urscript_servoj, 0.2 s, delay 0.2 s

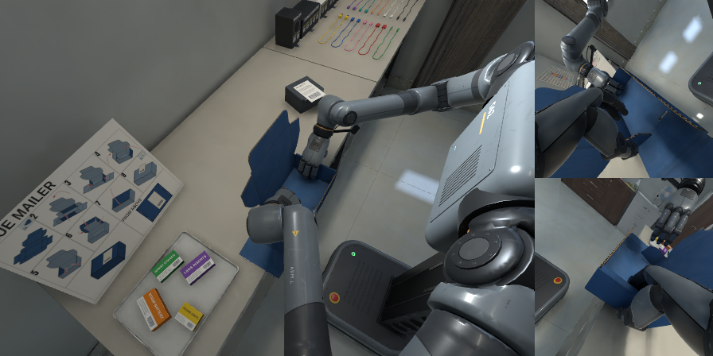R joints 13 43 -38 118 65 -69 -42, 422 -91 822, 1 -2 -100, 2 100 -2, 12, tips 16 38 121, 25 66 124, 6 67 124, -14 67 120. L joints 23 80 -49 136 79 -39 -48, 423 144 901, 30 -4 -95, 10 100 -1, 52, tips 17 -13 124, 27 -81 125, 6 -81 125, -16 -81 121. Torso joints 695. Base. Camera 271 418 1565, 31 -45 -84, -85 -52 -4
servoj([0.2212, 0.7568, -0.6605, 2.0577, 1.1300, -1.1979, -0.7368]) # right
rq_move(223) # right
set_thumb([0.016, 0.038, 0.121]) # right
set_index([0.025, 0.066, 0.124]) # right
set_middle([0.006, 0.067, 0.124]) # right
set_ring([-0.014, 0.067, 0.120]) # right
servoj([0.4097, 1.3958, -0.8508, 2.3671, 1.3829, -0.6788, -0.8438]) # left
rq_move(117) # left
set_thumb([0.017, -0.013, 0.124]) # left
set_index([0.027, -0.081, 0.125]) # left
set_middle([0.006, -0.081, 0.125]) # left
set_ring([-0.016, -0.081, 0.121]) # left
set_torso([0.695])
set_base([0.000, 0.000, 0.0000])

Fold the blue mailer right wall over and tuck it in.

servoj([0.2202, 0.7491, -0.6750, 2.0355, 1.1238, -1.1945, -0.7420]) # right
rq_move(255) # right
set_thumb([0.022, 0.066, 0.106]) # right
set_index([0.024, 0.047, 0.117]) # right
set_middle([0.006, 0.057, 0.121]) # right
set_ring([-0.015, 0.064, 0.120]) # right
servoj([0.4135, 1.3106, -0.8988, 2.2754, 1.3472, -0.6784, -0.8838]) # left
rq_move(146) # left
set_thumb([0.017, -0.018, 0.124]) # left
set_index([0.027, -0.075, 0.125]) # left
set_middle([0.006, -0.075, 0.125]) # left
set_ring([-0.016, -0.075, 0.121]) # left
set_base([0.000, 0.000, -0.0002])
